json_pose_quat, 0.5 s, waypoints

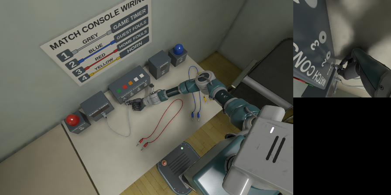R 611 87 41, 58 81 -2, -3 -1 -100, 3, tips 16 33 124, 16 57 126, 7 45 65, -10 42 57, -22 41 52. Base. Camera 213 169 1042, 33 -19 -92, -60 -80 -4
{"arm": {"position": [0.611, 0.087, 0.041], "rotation": [0.668, -0.679, 0.224, -0.207], "gripper": 0.003, "thumb": [0.016, 0.033, 0.124], "index": [0.016, 0.057, 0.126], "middle": [0.007, 0.045, 0.065], "ring": [-0.010, 0.042, 0.057], "little": [-0.022, 0.041, 0.052]}, "base": [0.000, 0.000, 0.000]}

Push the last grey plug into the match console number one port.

{"arm": {"position": [0.615, 0.087, 0.041], "gripper": 0.000, "thumb": [0.017, 0.039, 0.123], "index": [0.017, 0.052, 0.124], "middle": [0.007, 0.045, 0.064], "little": [-0.022, 0.042, 0.052]}}
